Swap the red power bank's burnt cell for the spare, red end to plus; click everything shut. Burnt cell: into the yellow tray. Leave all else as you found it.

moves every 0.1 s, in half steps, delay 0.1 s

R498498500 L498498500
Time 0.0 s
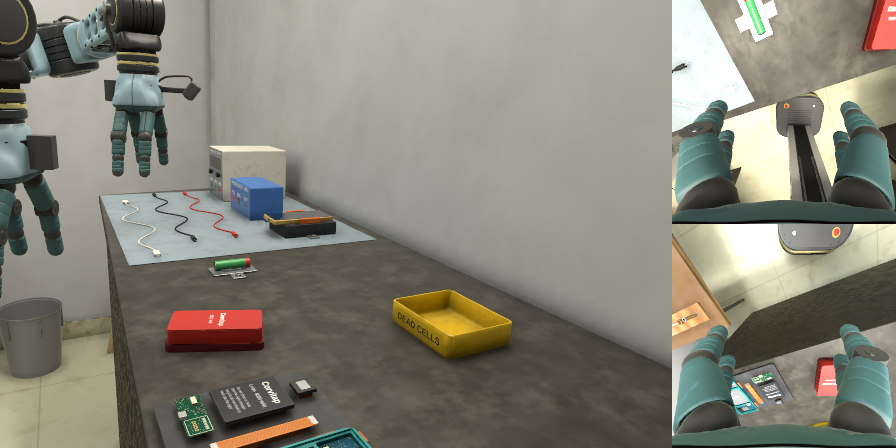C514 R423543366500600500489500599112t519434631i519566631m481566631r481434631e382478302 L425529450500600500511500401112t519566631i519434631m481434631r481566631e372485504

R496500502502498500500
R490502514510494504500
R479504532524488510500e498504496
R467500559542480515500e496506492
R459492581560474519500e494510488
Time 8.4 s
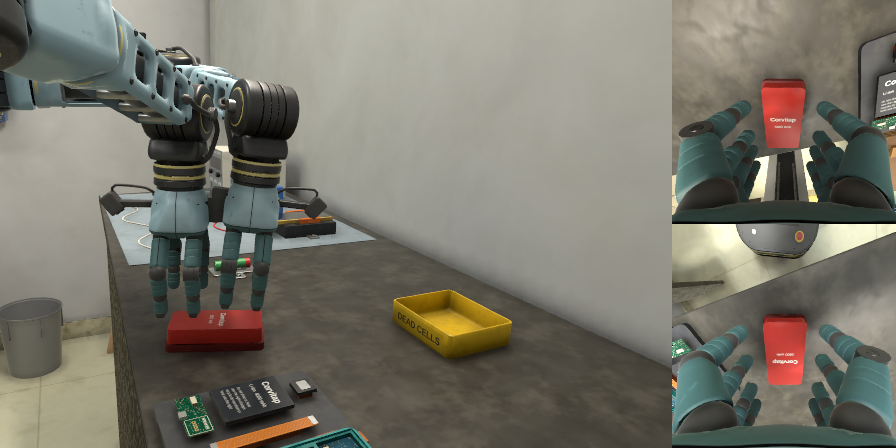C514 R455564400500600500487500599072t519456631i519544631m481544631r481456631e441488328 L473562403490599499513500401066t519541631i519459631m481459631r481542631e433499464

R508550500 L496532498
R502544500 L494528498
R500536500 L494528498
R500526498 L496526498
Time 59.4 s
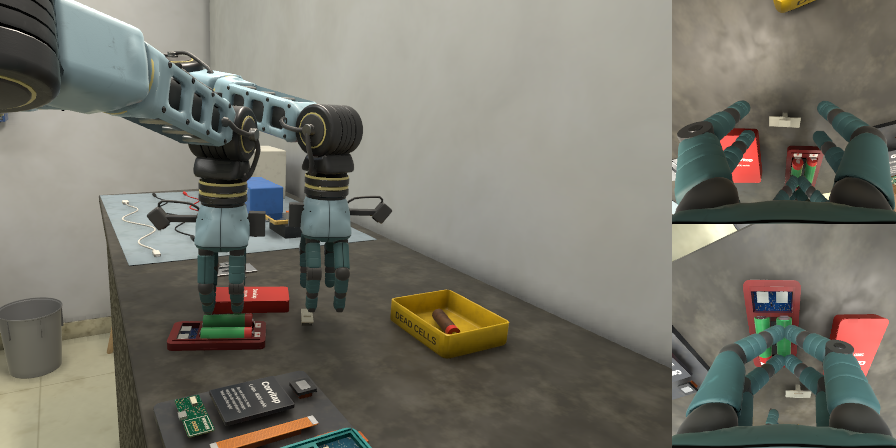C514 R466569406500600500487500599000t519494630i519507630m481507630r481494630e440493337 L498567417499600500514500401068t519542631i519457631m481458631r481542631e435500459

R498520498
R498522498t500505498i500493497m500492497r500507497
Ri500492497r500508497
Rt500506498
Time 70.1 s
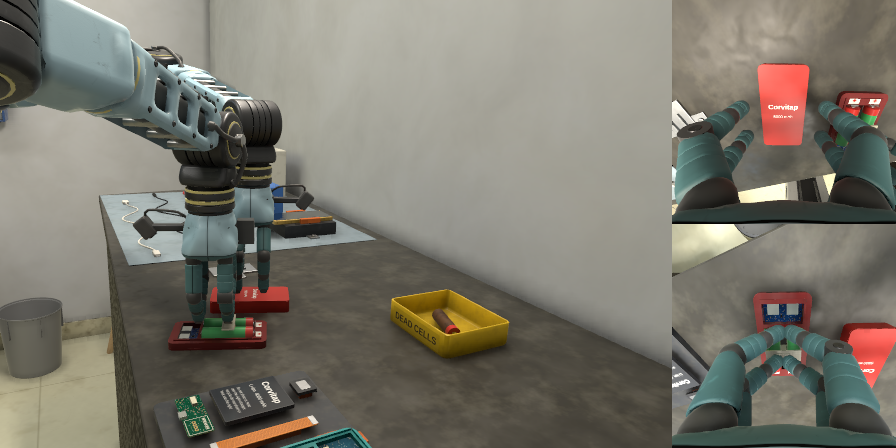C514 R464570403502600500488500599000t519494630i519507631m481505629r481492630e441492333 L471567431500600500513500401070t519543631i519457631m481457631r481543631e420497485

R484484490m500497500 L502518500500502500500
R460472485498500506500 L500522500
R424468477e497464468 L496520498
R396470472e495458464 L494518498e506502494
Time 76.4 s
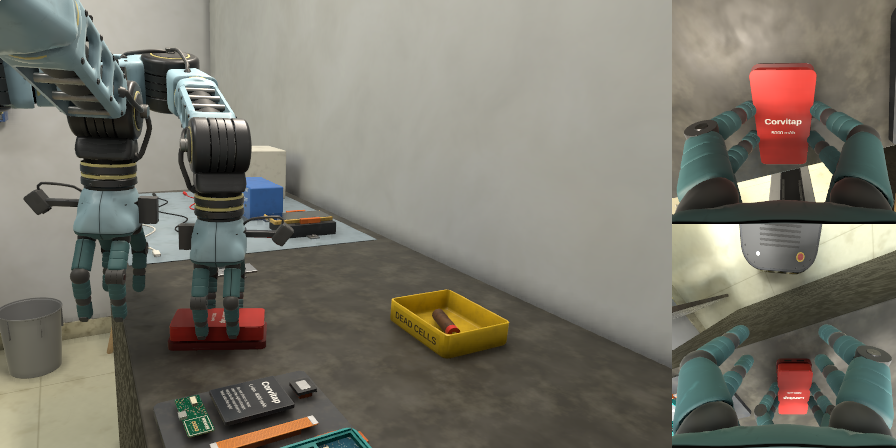C514 R435563395498600499488501599071t519457631i519543631m481544631r481456631e439481323 L466572403500600500509500400050t519532630i519466631m481466631r481533631e431498468

L498518500
L498522500
L498522500
hold
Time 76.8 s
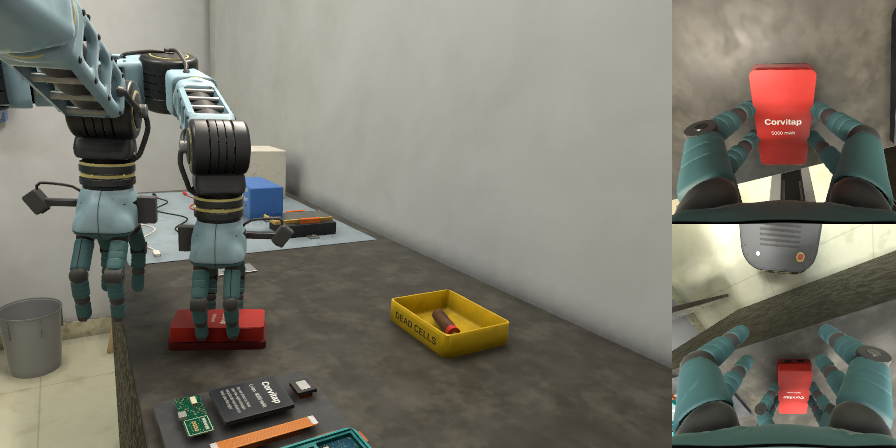C514 R435563395498600499488501599071t519457631i519543631m481544631r481456631e439482323 L466573403501600500509500400050t519532630i519466631m481466631r481533631e431498468

hold
L498516500t500480495i500531491m500531491r500470491
L498510500t500501500i500501500m500501500r500501500
L498504500t500502500i500498500m500498500r500502500
L498500500t500504500i500496500m500496500r500504500
L498498500t500510500i500491500m500490500r500510500
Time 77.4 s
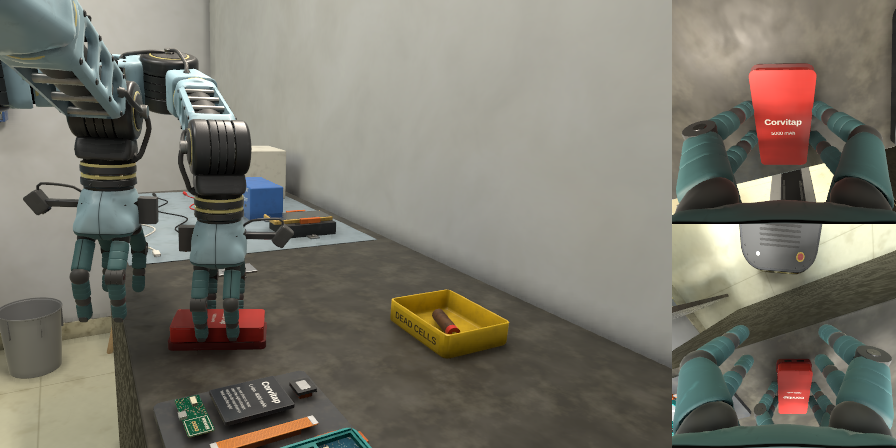C514 R435563395498600499488501599071t519457631i519543631m481544631r481456631e439482323 L466573403500600500509500400055t519534630i519463631m481464631r481535631e431498468

L496494500t500516501i500485500m500485500r500515500
L496484500t499511501i500490500m500490500r500511500
R498498498 L496472500i500495500m500495500r500506500
R500494492 L496454504r500501500
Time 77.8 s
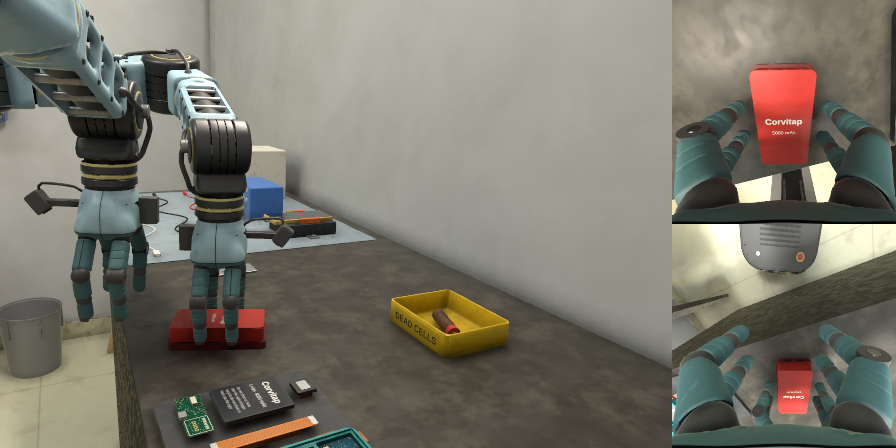C514 R435563395498600499488501599071t519457631i519543631m481544631r481456631e439481323 L466572403500600500508500400080t519548631i519452631m481452631r481547631e431498469

R502488484 L498438512t500499500i500501500
R503478468 L499430534
R507468454 L499430556
R509462446 L499434572
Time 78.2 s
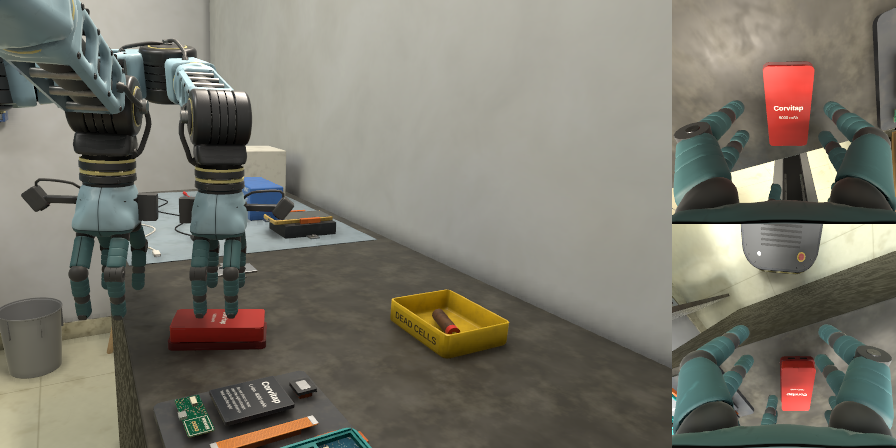C514 R436561392498600499488500599071t519457631i519543631m481544631r481456631e439481321 L466562405500600499508499400080t518548631i519452631m481452631r481548631e429494472

R511462446e485480442 L499438574
R509470456 L499452560e471480536
R505478470 L499468542
R502488484 L498484522
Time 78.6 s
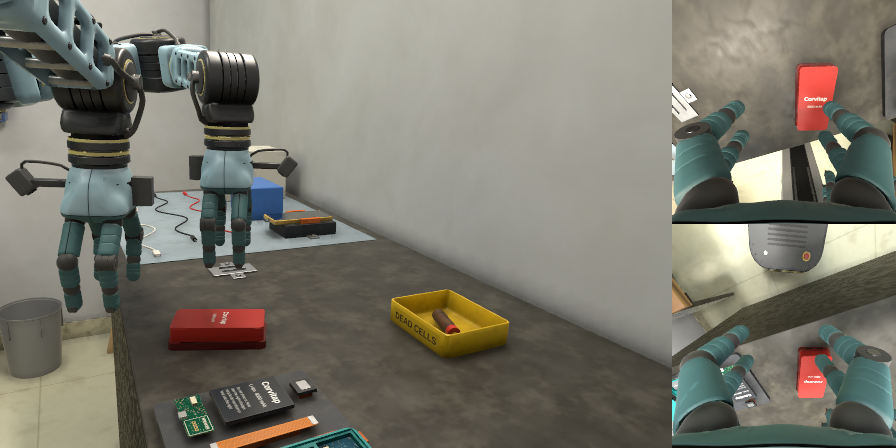C514 R438554383498600500488500599071t519457631i519543631m481544631r481456631e437477310 L466551418501600499508499400080t519548631i519452631m481452631r481548631e423490481

hold
hold
R498500498
hold
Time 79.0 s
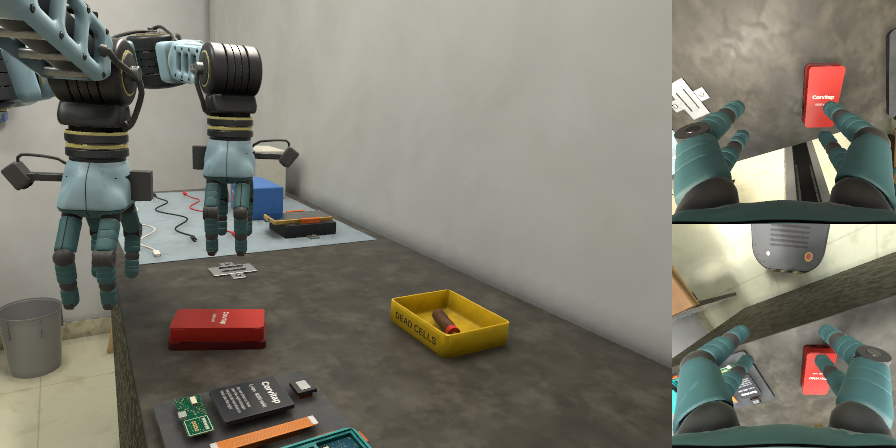C514 R438553381498600499488500599071t519457631i519543631m481544631r481456631e436476308 L466550421500600499508499400080t519548631i519452631m481452631r481548631e421489483

hold
hold
hold
hold
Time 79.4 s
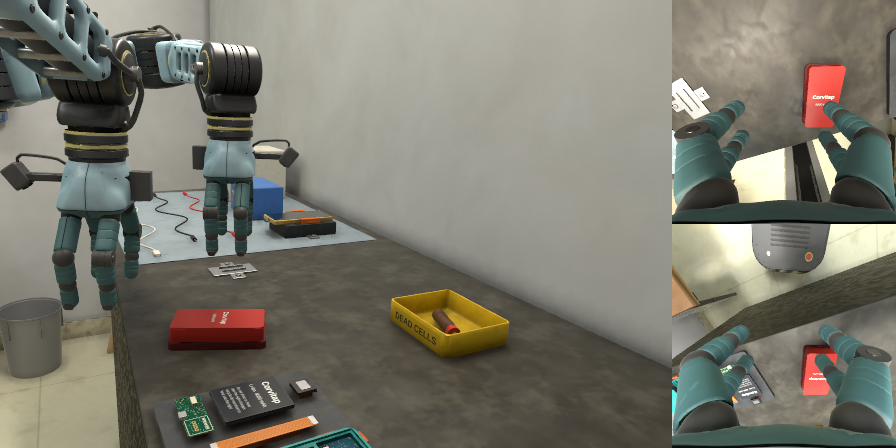C514 R438553381498600499488501599071t519457631i519543631m481544631r481456631e436476308 L466550420500600500508500400080t519548631i519452631m481452631r481548631e421489483

hold
hold
hold
hold
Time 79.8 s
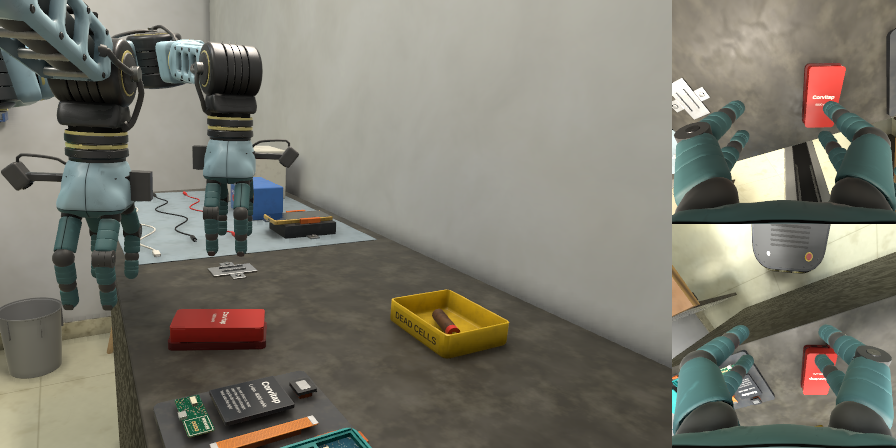C514 R438553381498600499488501599071t519457631i519543631m481544631r481456631e436477308 L466550420500600500508500400080t519548631i519452631m481452631r481548631e421489483

done
